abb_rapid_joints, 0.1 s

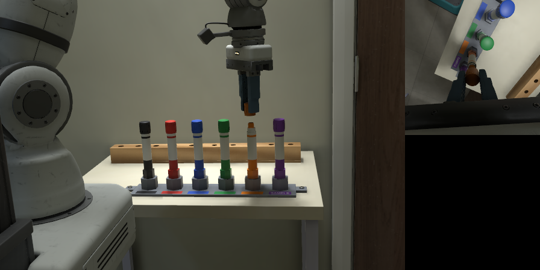R joints 42 17 116 0 47 -164, 393 -302 181, 0 0 -100, 85 53 0, 21. Torso joints 536. Base. Camera -590 -374 353, 96 17 -23, 16 -99 -5
MoveAbsJ [42.1,16.9,115.9,-0.2,47.4,-164.0], vmax, fine, tool0;
g_MoveTo 21.5;
Set_torso [535.9];
Set_base [0.0,0.0,0.0];

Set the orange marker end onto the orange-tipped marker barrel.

MoveAbsJ [42.2,17.2,115.9,-0.3,47.1,-165.7], vmax, fine, tool0;
g_MoveTo 15.6;
